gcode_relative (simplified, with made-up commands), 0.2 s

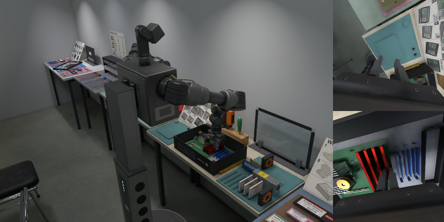R 458 -95 44, 0 0 -100, 3 -100 0, 6. L 370 374 233, 1 0 -100, 80 -61 0, 33. Base. Camera -600 -1277 1054, 46 78 -42, 84 -53 -7

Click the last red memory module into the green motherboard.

T1 G91 G1 X0.0 Y0.1 Z-2.2 A0.0 B0.0 C0.0 S0.0
